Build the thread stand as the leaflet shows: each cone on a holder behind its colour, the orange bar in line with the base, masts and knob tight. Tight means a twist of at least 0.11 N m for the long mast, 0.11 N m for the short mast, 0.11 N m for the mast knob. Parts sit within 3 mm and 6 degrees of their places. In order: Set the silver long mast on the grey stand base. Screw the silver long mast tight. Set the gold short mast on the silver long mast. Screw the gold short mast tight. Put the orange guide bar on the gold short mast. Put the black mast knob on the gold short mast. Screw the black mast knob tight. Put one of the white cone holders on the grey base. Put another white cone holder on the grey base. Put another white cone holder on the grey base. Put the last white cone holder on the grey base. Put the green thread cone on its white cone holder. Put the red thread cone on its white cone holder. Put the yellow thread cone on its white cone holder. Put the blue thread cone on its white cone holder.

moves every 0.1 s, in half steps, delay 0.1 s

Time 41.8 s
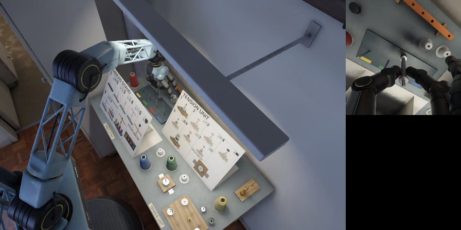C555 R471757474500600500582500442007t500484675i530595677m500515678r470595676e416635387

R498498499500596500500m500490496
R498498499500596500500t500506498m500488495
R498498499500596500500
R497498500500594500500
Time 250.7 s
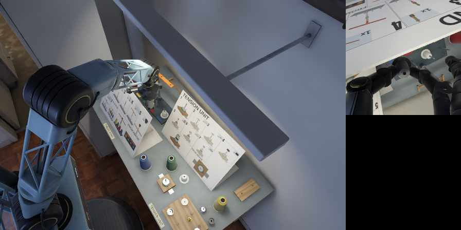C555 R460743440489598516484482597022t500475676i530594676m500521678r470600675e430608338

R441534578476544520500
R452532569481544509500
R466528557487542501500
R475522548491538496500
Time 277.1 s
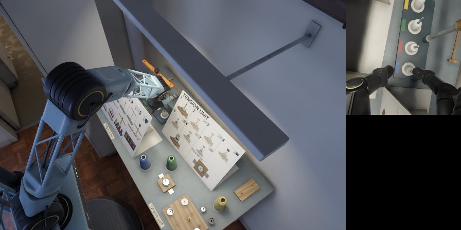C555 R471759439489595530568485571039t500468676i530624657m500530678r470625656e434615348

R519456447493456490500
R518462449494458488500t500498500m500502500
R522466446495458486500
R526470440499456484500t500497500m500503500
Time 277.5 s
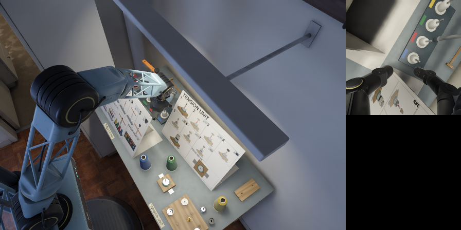C555 R475749426490597522536483592043t500466676i530624657m500532678r470625656e431609338

R531472434501456481500t500499500m500501500
R535478431504458478500t500496500m500504500
R535484431505460476500t500498500m500501500
R540494428507464473500t500495500m500504500
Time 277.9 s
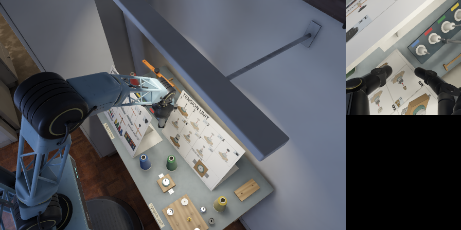C555 R481745413497597522507478597048t500463676i530624657m500535678r470625656e429605329

R544502423511466468500t500499500m500501500
R545510421510468465500t500496500m500504500
R542518425511470464500t500496500m500504500e490486453
R538526431509472464500e495492462
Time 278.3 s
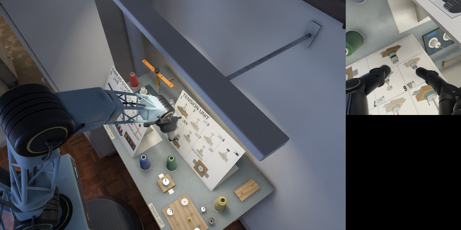C555 R491746398513594530477473593054t500460676i530624657m500538678r470625656e426600317

R533532435503476465500
R524532443500480470500
R515530456496484475500
R508526469495488484500
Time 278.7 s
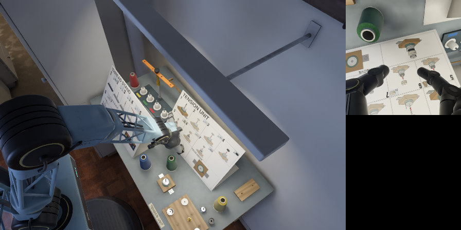C555 R498753384529588536454480586059t500458676i530624657m500540678r470625656e427600310

R504522478494490491500
R503522475497490498500
R501524471497488500500
R499526467499486502500
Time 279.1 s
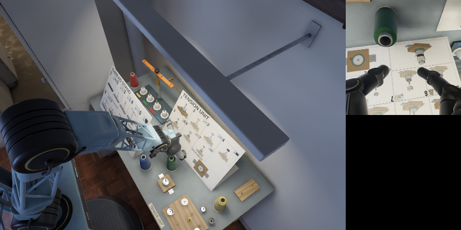C555 R498758379530588536446484583059t500458676i530624657m500540678r470625656e432602306

R494526471500484503500
R493522473502486504500
R495514484500492503500
hold
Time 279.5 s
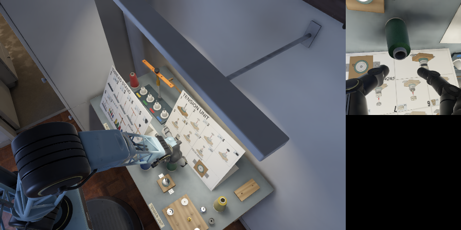C555 R497762374525589539439483577059t500458676i530624657m500540678r470625656e438605298

hold
hold
hold
R500500500
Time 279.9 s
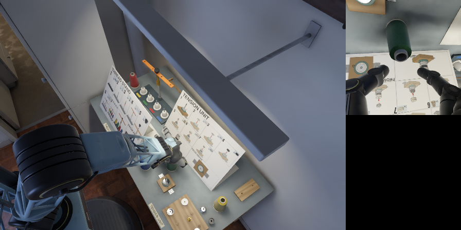C555 R497762374525589539439483577059t500458676i530624657m500540678r470625656e439605297

R497506493502496501500
R493516483500492503500
R487524473502488504500
R477528474502486504500
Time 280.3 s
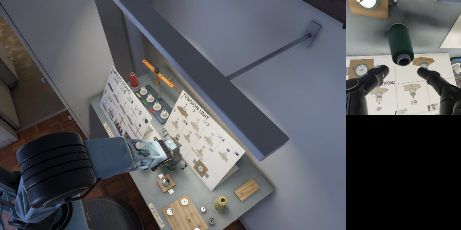C555 R496765371522589540436482575059t500458676i530624657m500540678r470625656e441607294

R476528475502488504500t500503500m500497500
R480522483502492504500i500499501m500495500r500499501
R485514489502494504500t500501500i500501500m500499500
R490508490t500503500m500498500
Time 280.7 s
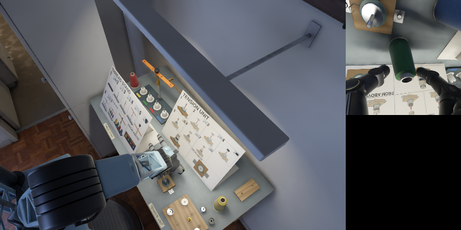C555 R491770367516589543430479569054t500460676i530624657m500537678r470625657e447612283

R494506495t500506499i500498501m500492498r500498502
R497502498t500501500i500499500m500499500r500501500
Rt500502500m500498500
Rt500499500i500502499m500503501
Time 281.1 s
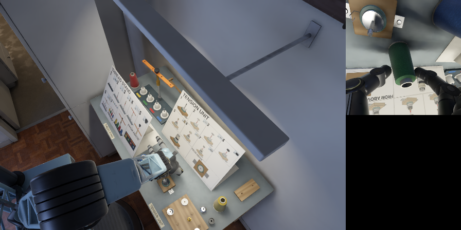C555 R490771366515589543430479569049t500462675i530623657m500534677r470625657e448612282

Rt500502501m500498501
Rt500506500m500496500
R500500500t500509500m500495500
Rt500505500m500495500
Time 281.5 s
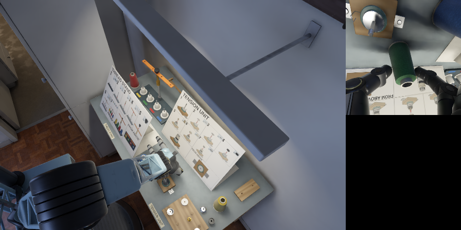C555 R490771366515589543430479569042t500466676i530625657m500532678r470624658e448612282

Rt500500501m500499500
Rt500506498i500498501m500489497r500499500
Rt500515495i500495504m500477492r500496503
Rt500522492i500493506m500468487r500493506
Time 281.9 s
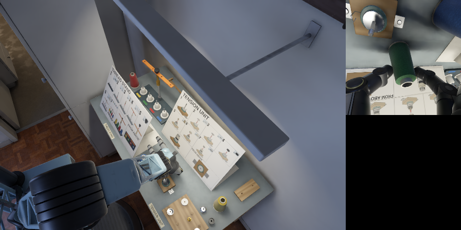C555 R490771366515589543430479569039t500467676i530623658m500530678r470622660e447612282

Ri500492506m500470489r500493506
Rt500521493i500492506m500470489r500494504
Ri500492506r500494504
Ri500492505r500495503
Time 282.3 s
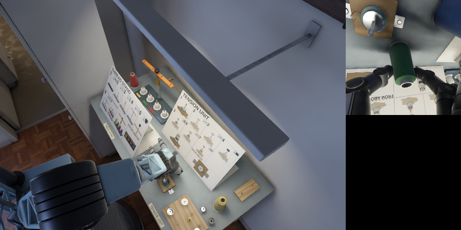C555 R490771366515589543430479569037t500469675i530613666m500528677r470611668e448612282

Ri500492505r500493504
R500492500i500492505r500493504
R500474503i500492505r500493504
R503454510498502499500i500492505r500494503
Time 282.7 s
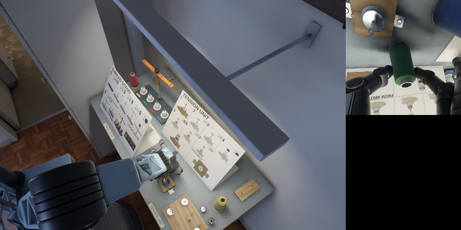C555 R490770366515589543430479569037t500469675i530605671m500528677r470604672e447612282

R505440521496506495500e439458533
R510438530496508492500i500497501r500496502e434454553
R511450535496510492500r500496502e444462560
R513460537496512495500
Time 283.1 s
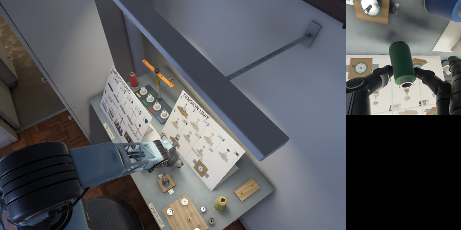C555 R492757372522589540433484573036t500469675i530597675m500528677r470598675e434603290

R512464538496512495500i500497501r500497501
R514462542496512492500
R516460549497514493500e459484559
R522456558500518497500e465488551
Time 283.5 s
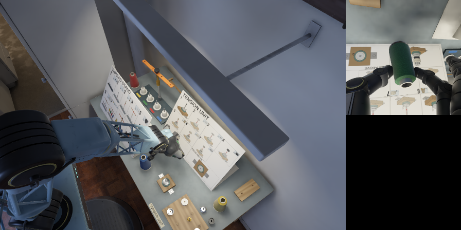C555 R495749380529589535440488579036t500469675i530595676m500528677r470595676e425598303

R521452560500516500500e473492540
R513452564502510504500e484496528
R501454567503504507500e494498518
R484460570500496507500e501502513
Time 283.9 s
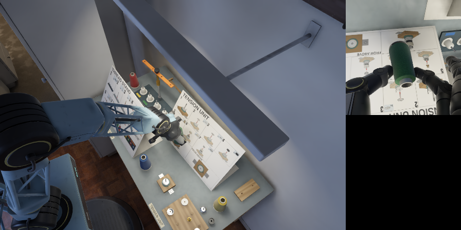C555 R498740394529590534447486584036t500469675i530595676m500528677r470595676e421597310

R467466580496486509500e508506513
R451474591495476511500
R446484599495470511500
R445494603496468512500
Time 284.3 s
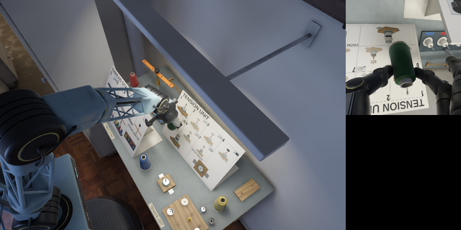C555 R490734410520592533438485577036t500469675i530595676m500528677r470595676e423598312

R448502606499466514500
R455512606503466517500
R460518599507468515500
R463520592509472511500
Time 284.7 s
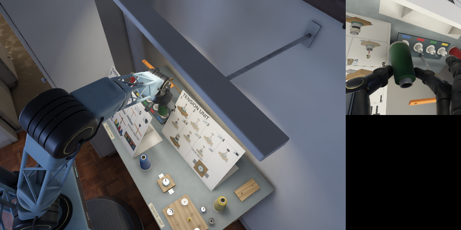C555 R478736434500593536422478558036t500469675i530595676m500528677r470595676e440608320

R465518579510476510500
R469518566511480505500
R475518551510486503500
R477512538509490501500
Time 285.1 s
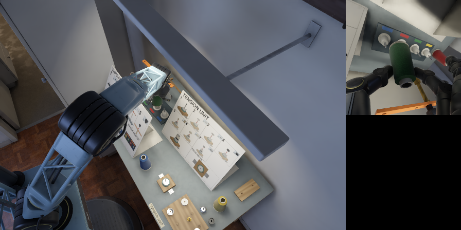C555 R472740449490591541415471544036t500469675i530595676m500528677r470595676e451617326

R485508524506494502500
R494502508504498501500
R499500502
hold
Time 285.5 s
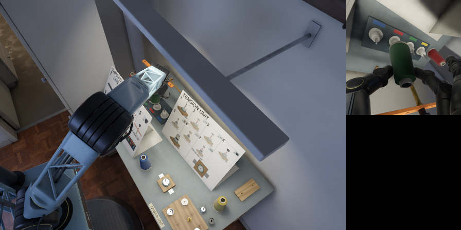C555 R470741452488590543414469541036t500469675i530595676m500528677r470595676e453619327

hold
R496504509503496502500
R488508521506492502500
R482512529509490501500
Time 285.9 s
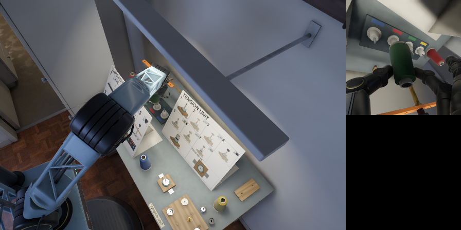C555 R469741454487589544414468539036t500469675i530595676m500528677r470595676e454620327

R477512532511490498500
R472512532512490497500
R467514535513490492500
R467514535513494489500
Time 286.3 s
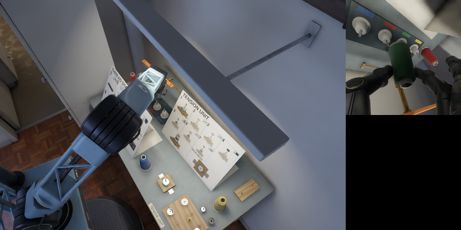C555 R464744461485585550411466530036t500469675i530595676m500528677r470595676e458624329

R467512533511496488500
R473510527510498490500
R479510522506500492500
R485508514504500495500
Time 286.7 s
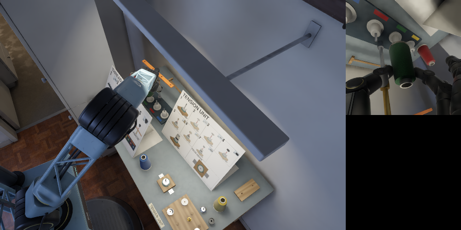C555 R457747468490582556407472525036t500469675i530595676m500528677r470595676e454623336

R493508507502502497500
hold
R500500500
hold
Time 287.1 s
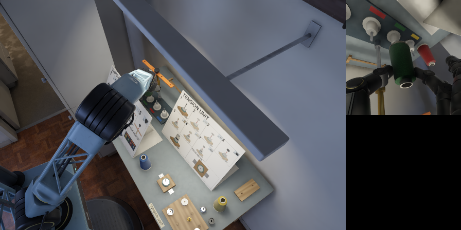C555 R456748469492582557407473526036t500469675i530595676m500528677r470595676e453623337

hold
R500508503496504499500
R498516506493508500500
R497522510491512499500t500522492m500471490
R500522510490514497500
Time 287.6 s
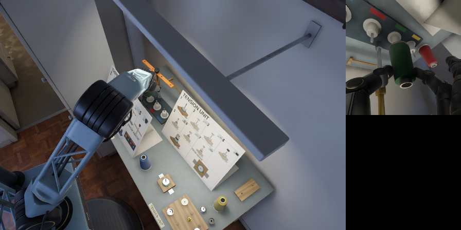C555 R456751470494584554408474530036t500469675i530595676m500528677r470595676e449622343

R500522510490514497500
R499522509490514497500
R500522507490512497500
R499520509490512497500
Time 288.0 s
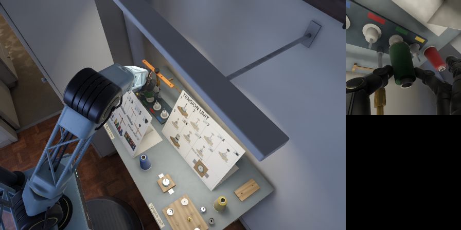C555 R456756472500588548412477541036t500469675i530595676m500529677r470595676e440621353

R500522507492512497500
R498522503494512498500
R498518499497512498500
R500516500498510499500
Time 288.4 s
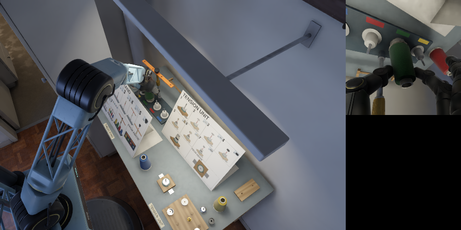C555 R456761473504590543415480548036t500469675i530595676m500529677r470595676e435621358

R500514500500506500500
R501514498
R500508497
hold
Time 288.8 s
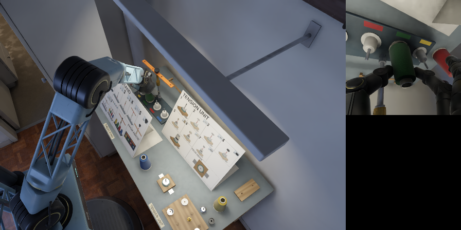C555 R456764473506590543417481553037t500469675i530595676m500529677r470595676e433622362

hold
hold
R500502500
R500506500
R500510500
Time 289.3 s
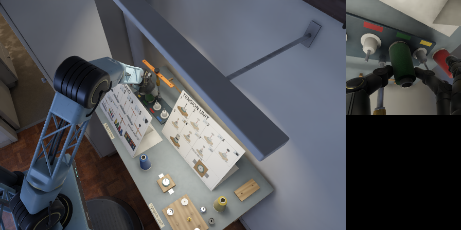C555 R456765473506590543417481553037t500469675i530595676m500529677r470595676e433622362

R500512500
R498510499
R500498500
hold
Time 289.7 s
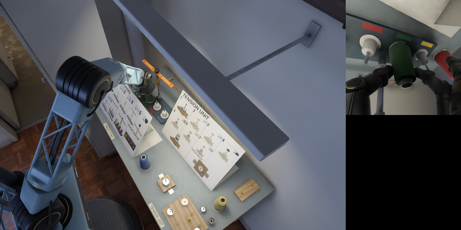C555 R456766473506590543417481553036t500469675i530595676m500529677r470595676e433623363

R500500500
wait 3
Rt500519493m500473491
Rt500509498m500488497
Rt500499500m500499500
Rm500501500
hold
Rt500500499
